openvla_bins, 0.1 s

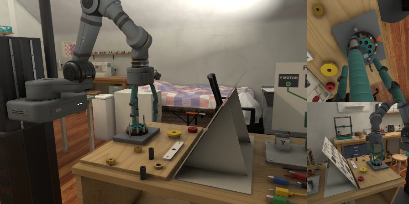R -44 66 899, 2 98 20, -100 1 4, 81. Base. Camera 330, -2 -98 -20

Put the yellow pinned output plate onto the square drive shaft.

137 121 126 128 121 126 150 128 128 128
